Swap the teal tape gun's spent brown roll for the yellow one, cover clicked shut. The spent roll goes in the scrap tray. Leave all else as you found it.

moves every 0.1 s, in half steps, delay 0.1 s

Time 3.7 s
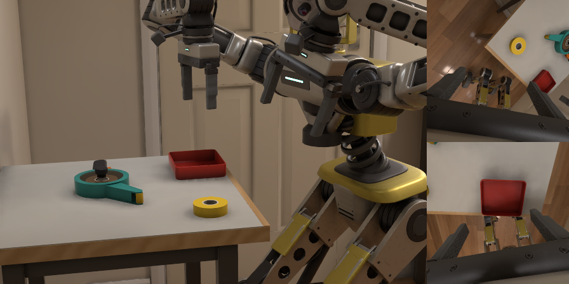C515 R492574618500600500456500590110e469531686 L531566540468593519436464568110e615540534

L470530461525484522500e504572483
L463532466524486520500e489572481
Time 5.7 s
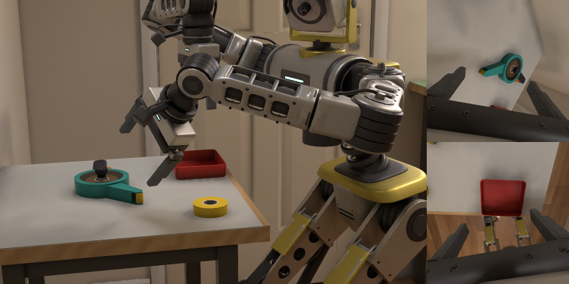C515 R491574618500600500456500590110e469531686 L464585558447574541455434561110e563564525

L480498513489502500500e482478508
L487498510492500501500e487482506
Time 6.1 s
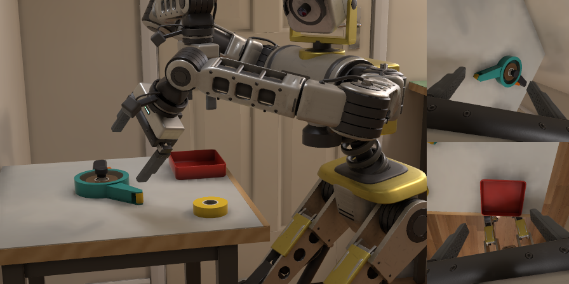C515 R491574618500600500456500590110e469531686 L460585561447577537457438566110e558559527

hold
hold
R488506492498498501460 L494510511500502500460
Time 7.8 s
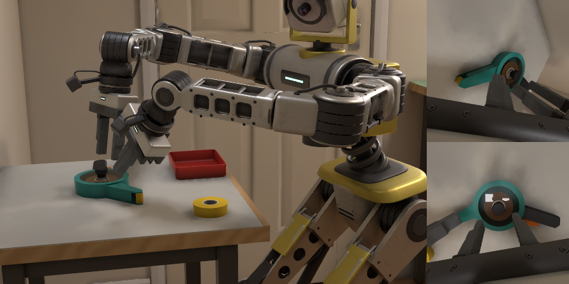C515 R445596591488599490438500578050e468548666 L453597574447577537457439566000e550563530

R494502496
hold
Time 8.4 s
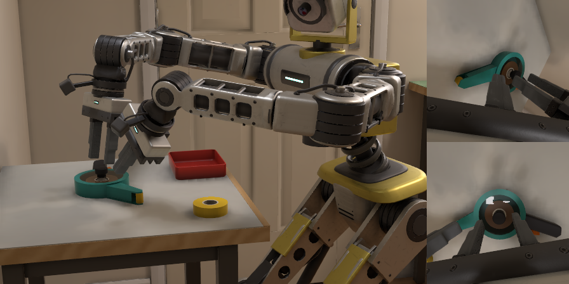C515 R442597590487598488437501577050e468549665 L453598575447577537457439566000e549563530

R500528500 L495530504
R500522500 L498528501
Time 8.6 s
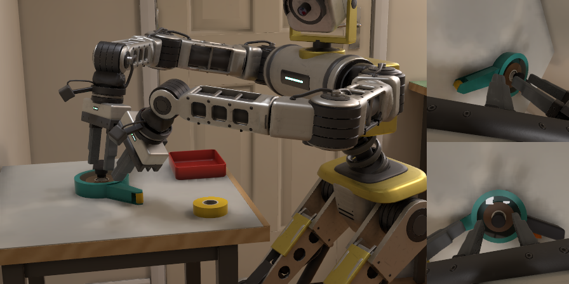C515 R442600590487598489437500577050e468551665 L452602576448577537457439566000e548565531

R500516500 L498530501
L500538500
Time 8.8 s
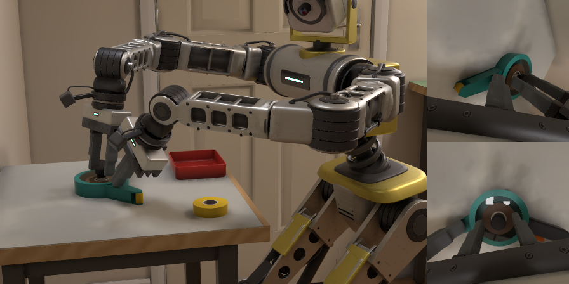C515 R442603590487598489437501577050e468552665 L451604576447576537457438566000e548566531

L500546500
L500548500
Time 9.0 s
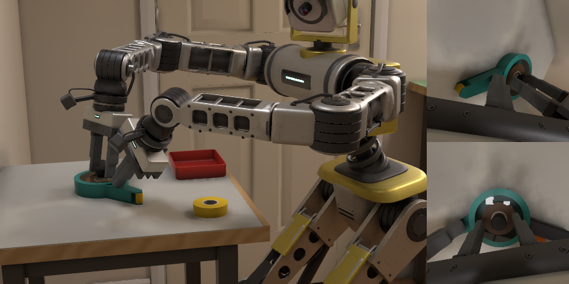C515 R442604590487598488437500577050e468552665 L452604576446575537458437566000e549567531

hold
hold
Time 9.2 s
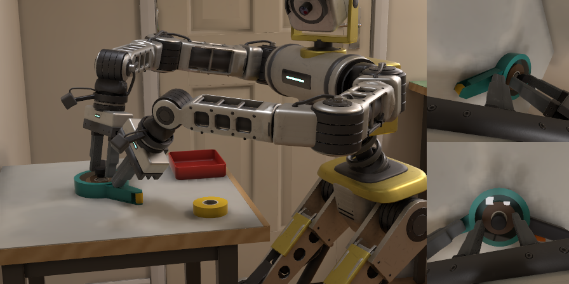C515 R442604590486598488437500577050e468552665 L452604576445574538459436565000e549567531

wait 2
R495506498
hold
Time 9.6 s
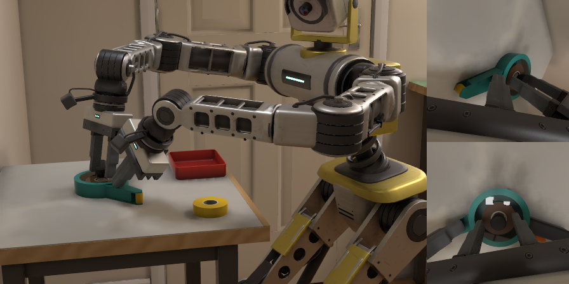C515 R442604590487598488437500577050e468552666 L452604576445574538459436565000e549567531

R495506498
hold
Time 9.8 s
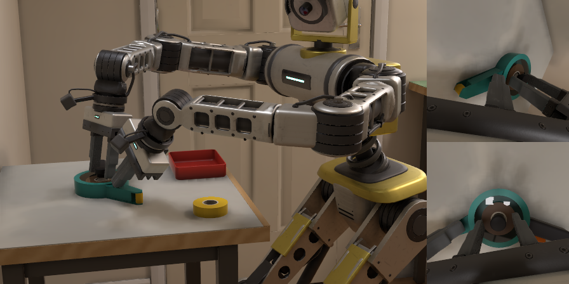C515 R442604590486598488437500577050e468553665 L452604576445574538459436565000e549567531

hold
R497502497502500499460
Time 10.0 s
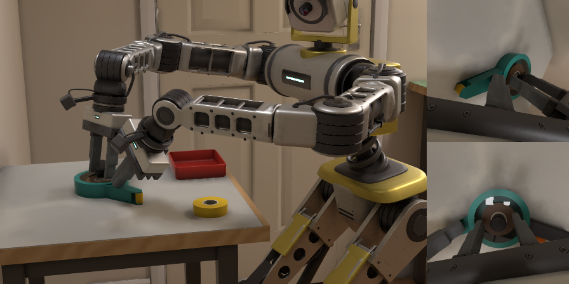C515 R442604590486598488437500577050e468553665 L452604576445574538459436565000e549567531

R497502497502500499460
R497504499500500500465
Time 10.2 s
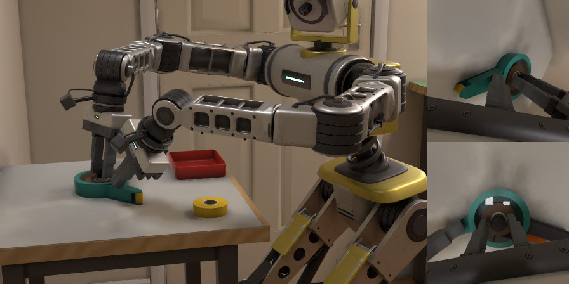C515 R442604590486598489437500578025e468553665 L452604576445574538459436565000e549567531

R498504496
R498502496
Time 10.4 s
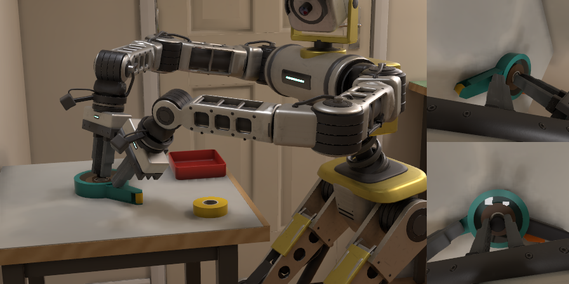C515 R442604590486598489437500578024e468552665 L452604576445574538459436565000e549567531

R498496496
R498486496
R498478496
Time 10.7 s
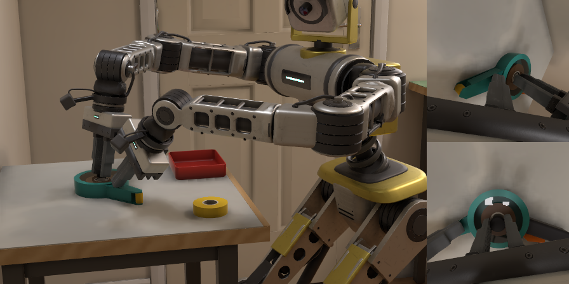C515 R442604590486598489437500578024e468552665 L452604576445574538459436565000e549567531

R497478499
R496476500
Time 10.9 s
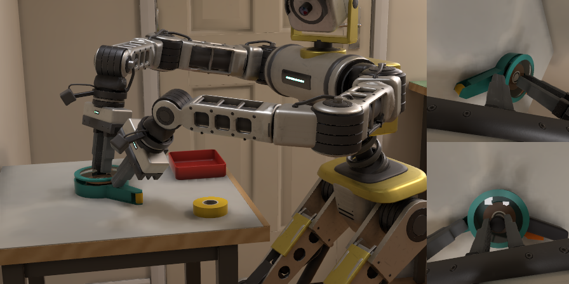C515 R442601589486598489437500577024e468551665 L452604576445574538459436565000e549567531

R496472500
R497482497
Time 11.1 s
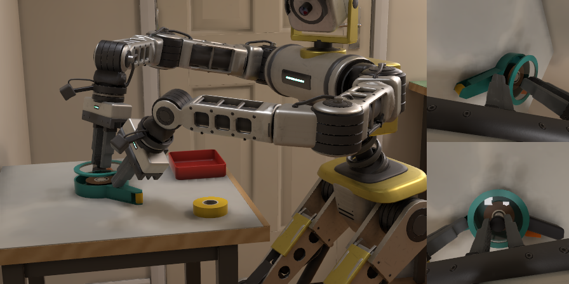C515 R442598590486598489437500577024e468550665 L452604576445574538459436565000e549567531

hold
hold
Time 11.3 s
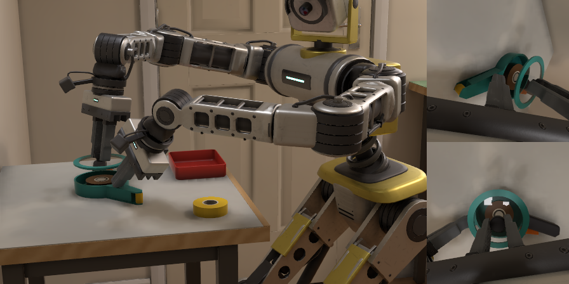C515 R442595590486598488437500577024e469549665 L452604576445574538459436565000e549567531

R496504500
R496504502 L500546500
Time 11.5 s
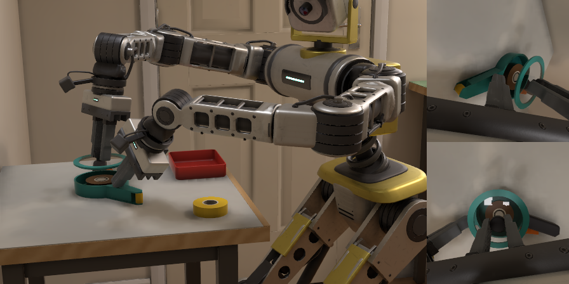C515 R442595590486598489437500577024e469549664 L452604576445574538459436565000e549567531

R492502517 L500530500
R488500533 L500510500
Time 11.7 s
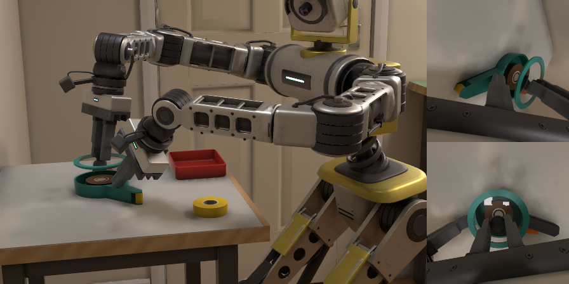C515 R442595590486598489437500577024e469548665 L451604576445574538459436565000e549567531

R483498562 L499478503495500493500
R482494584 L497448503494502496500
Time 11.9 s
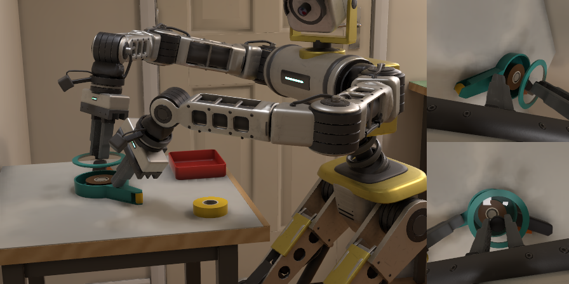C515 R440595595486598489437500577024e467548669 L451604576447576537457438566000e549567531

R479492598 L492444512489504494500
R480492600 L490470517482506488500
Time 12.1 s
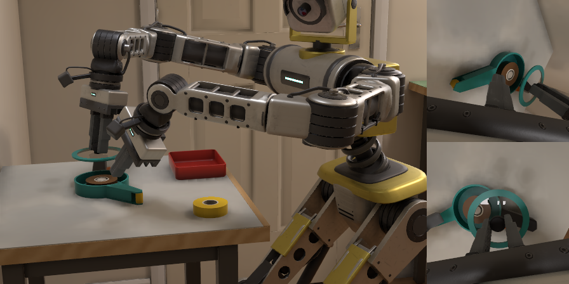C515 R438595605486598488437500577024e464548678 L451597576448578536457440568000e547564532

R479494598 L485496522476508484500e449458537
R480494594e498496586 L484510524472510481540e443464544
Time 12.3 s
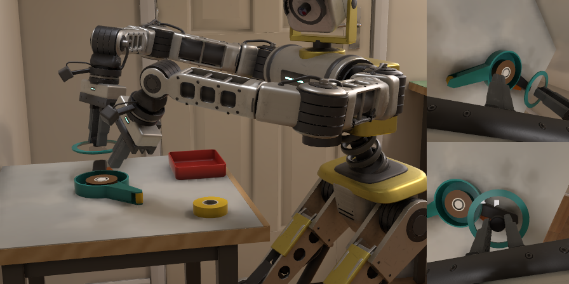C515 R436594616486598488437500577024e462547689 L450595578453583531456448573000e543560534

R483496573 L482512525472510480540
R490496548 L482514525472510481540
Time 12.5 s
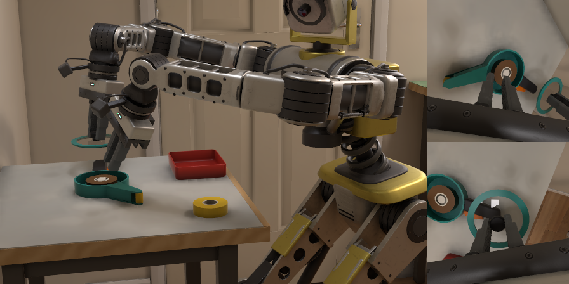C515 R434593625486598488437500577024e462548698 L448596581461589524456459580031e537556539

R497502523 L482514525471510482531
L484512524471510482500
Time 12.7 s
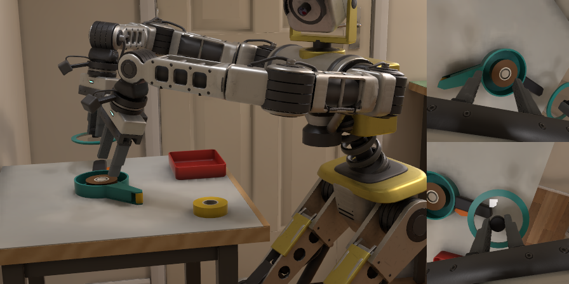C515 R433593629487598489437500577024e462547703 L446598584468593515456471585069e531554545

L484512524472510481500
L484512522472508481500
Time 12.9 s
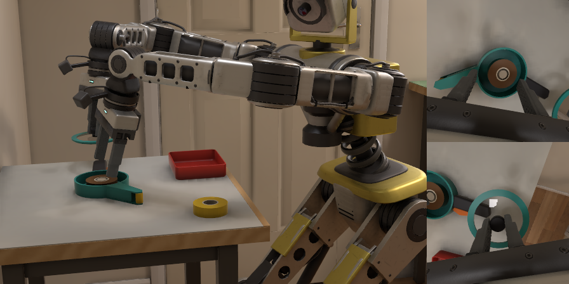C515 R433593630487598489437500577024e462547704 L444599586475597506458483589071e525551552

L486508519479506487500
L492504512486504493500
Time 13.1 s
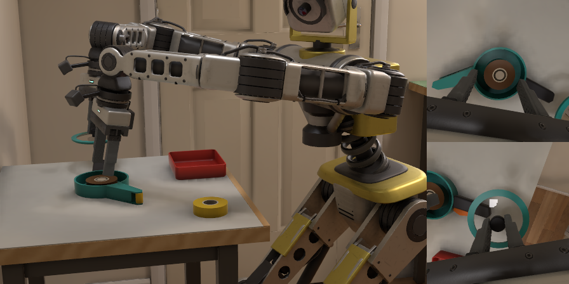C515 R433593630487598489437500577024e462547704 L443600589482598497460495592071e520550560

R500500500 L497502503494502496500
hold
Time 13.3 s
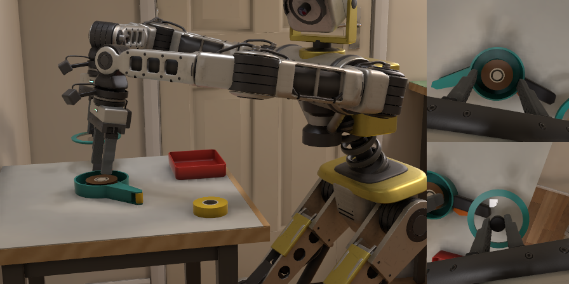C515 R433593630487598489437500577024e462547704 L442600590484598493461500592071e518550565

hold
hold
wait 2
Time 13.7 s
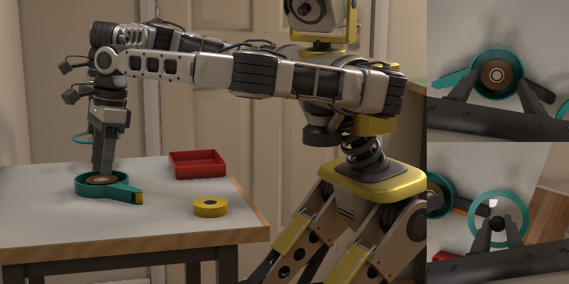C515 R433593630487598489437500577024e462547704 L442600590484598494461500592071e517550566

R503500501
hold
R501498502
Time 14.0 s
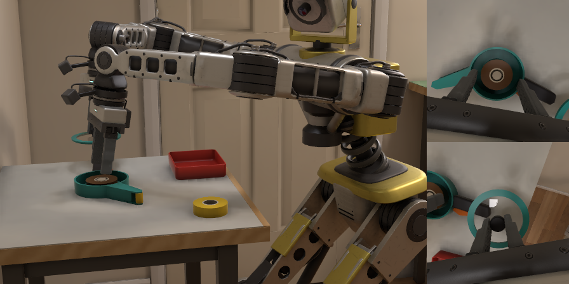C515 R434593630487598489437500577024e462547704 L442600590484598494461500592071e517550566

hold
hold
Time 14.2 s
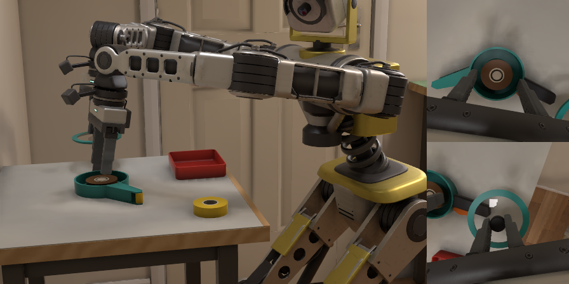C515 R434593630487598489437500577024e462547704 L442600590484598494461500592071e517550566

L499514498
L499528498
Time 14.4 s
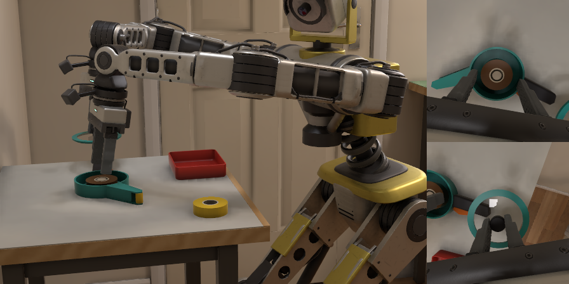C515 R434593630487598489437500577024e462547704 L442600590484598494461500592071e517550566

L499538498
L500538500
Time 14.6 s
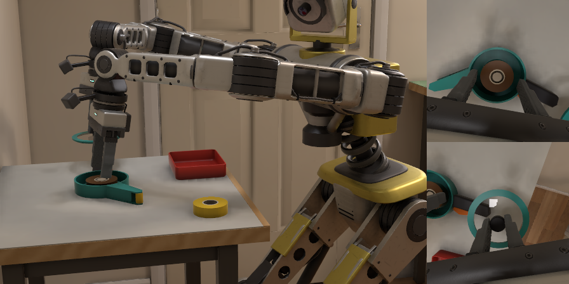C515 R434593630487598489437500577024e462547704 L442603590484598494461500592071e517551565

L500530500
L502518499
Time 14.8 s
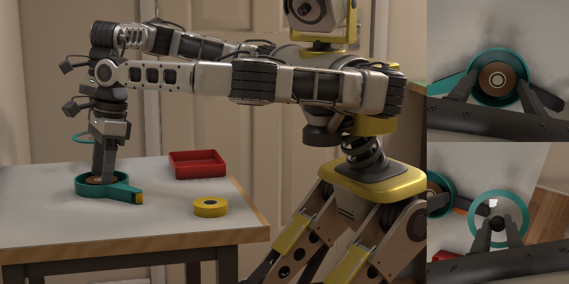C515 R434593630487598489437500577024e462547704 L442607590484598494461500592071e517553565

L500508500
hold
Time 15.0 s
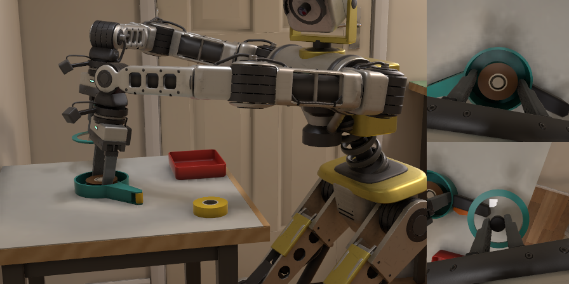C515 R434593630487598489437500577024e462547704 L442610590484599494461500592071e517554564

hold
hold
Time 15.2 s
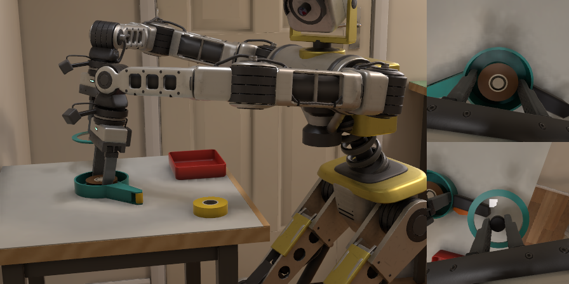C515 R434593630487598489437500577024e462547704 L442610590484598494461500592071e517555564

hold
hold
L501500502
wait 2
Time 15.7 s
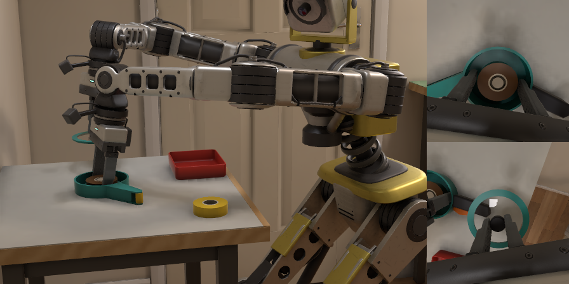C515 R434593630487598489437500577024e462547704 L442610590484598494461500592071e517555564

hold
L500498500500500500488
hold
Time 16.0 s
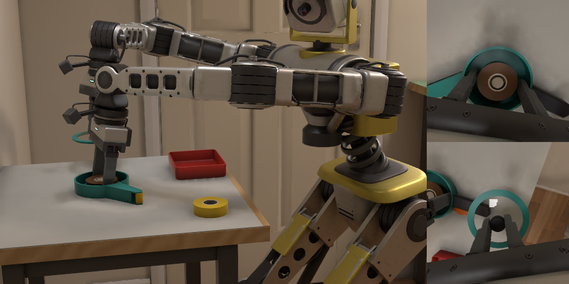C515 R434593630487598489437500577024e462547704 L442610590484598494461500592071e517555564

L500500500
hold
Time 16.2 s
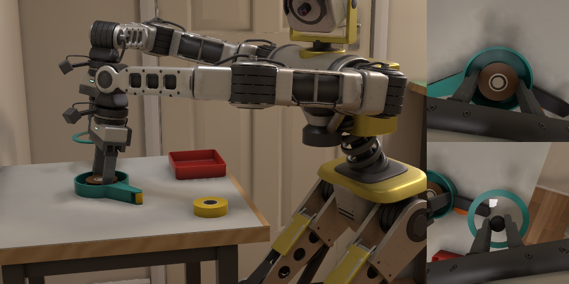C515 R434593630487598489437500577024e462547704 L442610590484598494461500592063e517554564

L500492500500500500496
L500474500
L503452503
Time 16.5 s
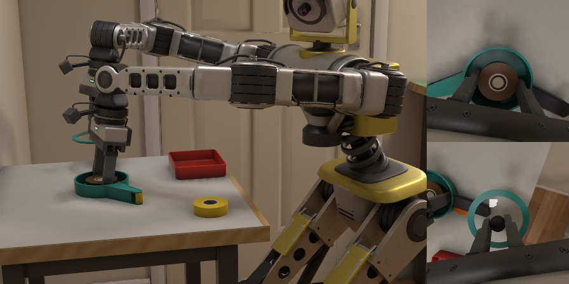C515 R434593630487598489437500577024e462547704 L442609590484598494461500592063e517554564

L512438508
L529440518
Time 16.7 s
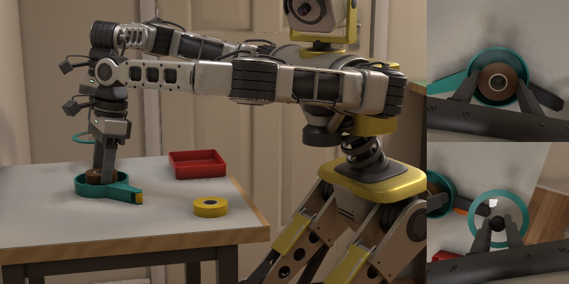C515 R434593630487598489437500577024e462547704 L442604590484598494461500592063e517552565

L552454534
L570474546499500498500
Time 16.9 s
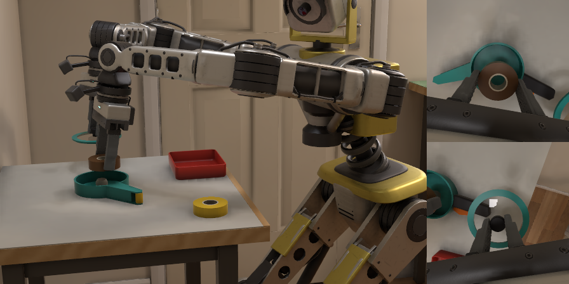C515 R434593630487598489437500577024e462547704 L445598592484598494461500592063e519548564

L579488553
L583496556e521478478
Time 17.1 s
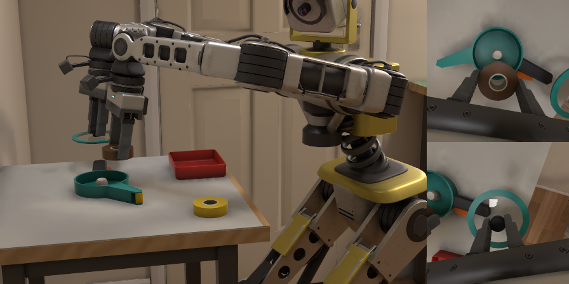C515 R434593630487598489437500577024e462547704 L452594597484598493461500592063e521545561

L586500557e519478483
L586502557
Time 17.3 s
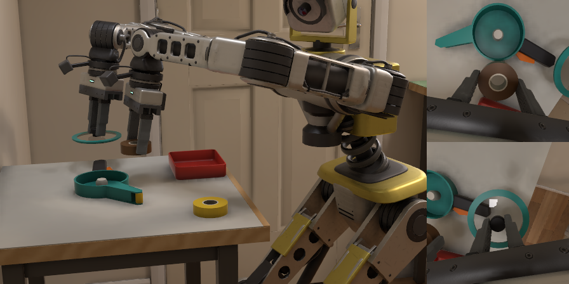C515 R434593630487598489437500577024e462547704 L461594603484598493461500592063e523543558

L584502558
L583506556
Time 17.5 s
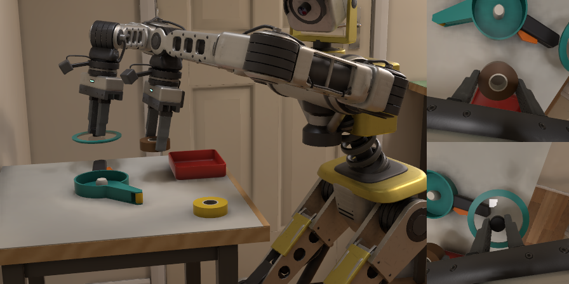C515 R434593630487598489437500577024e462547704 L470594609484598493461500592063e525541557

L583512556
L567520545
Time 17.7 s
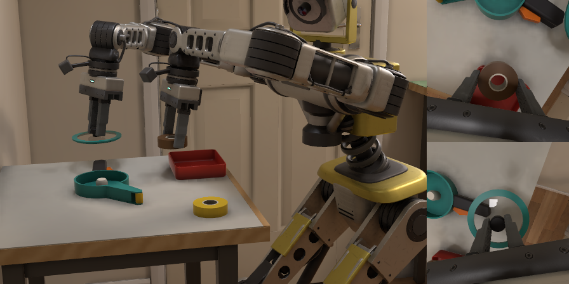C515 R434593630487598489437500577024e462547704 L479594615484598493461500592063e526539557

L542528527
L519526514
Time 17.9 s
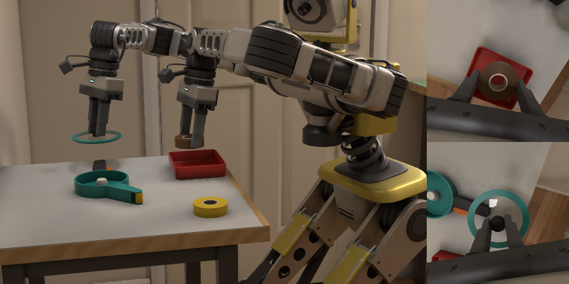C515 R434593630487598489437500577024e462547704 L487596620484598493461500592063e525539558

L507514506
hold
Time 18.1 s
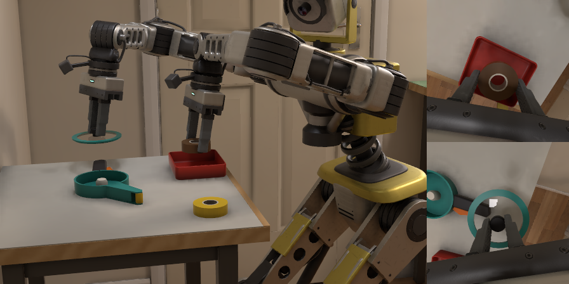C515 R434593630487598489437500577024e462547704 L489599621484599493461500592063e525540558

hold
hold
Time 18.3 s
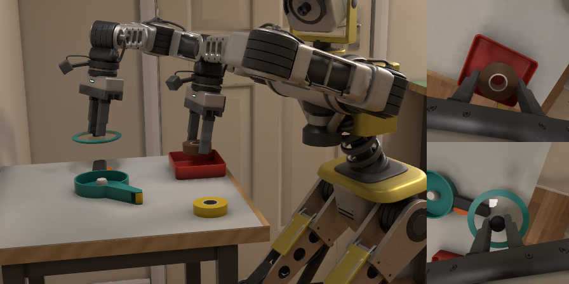C515 R434593630487598489437500577024e462547704 L490600622484599493461500592063e524540558

L499514498
L499530498
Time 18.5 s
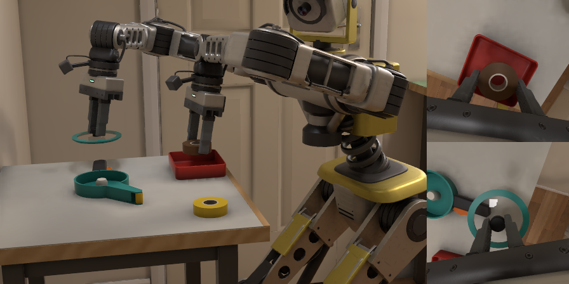C515 R434593630487598489437500577024e462547704 L490600622484599493461500592063e524540558

L500540500
L500540500e494512502
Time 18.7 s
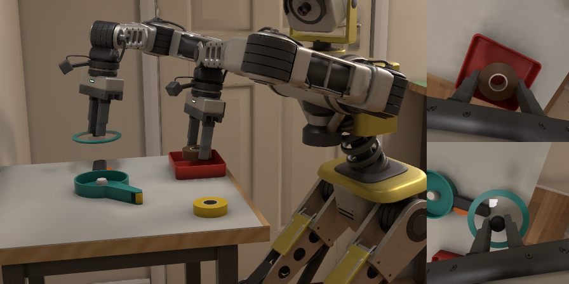C515 R434593630487598489437500577024e462547704 L490604621484599493461500592063e524542558

L500530500
L502518499
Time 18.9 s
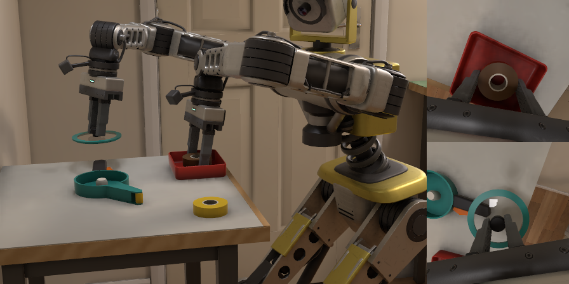C515 R434593630487598489437500577024e462547704 L490608621484599493461500592063e523543558

L500508500
hold
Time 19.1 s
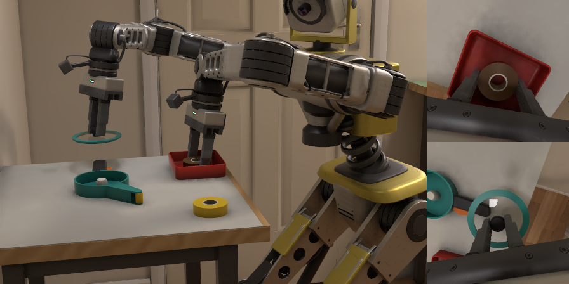C515 R434593630487598489437500577024e462547704 L490610621484599493461500592063e523544558

L500500500
hold
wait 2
